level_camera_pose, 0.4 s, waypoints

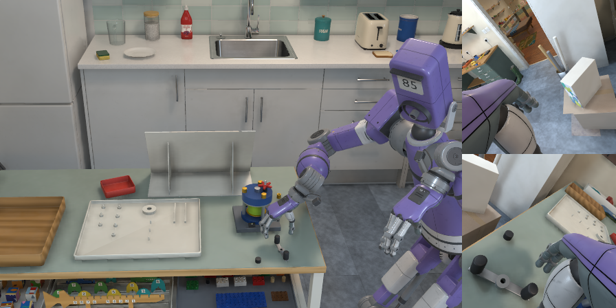R 181 1123 1552, 0 100 1, -99 0 -17, 72, tips 15 3 125, 24 90 125, 6 90 126, -10 41 66. L 413 772 1051, 0 100 0, 83 0 56, 96, tips 15 12 123, 21 -106 124, 4 -106 125, -13 -107 122. Base. Camera 1169, 1 47 88, 100 -2 0
R545781638500600501401500483072t500500500i500500500m500500500r500500500 L603693513500600500583500556096t500500500i500500500m500500500r500500500 B500500500

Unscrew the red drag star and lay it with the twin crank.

R543752643500600501401500483072m500501500
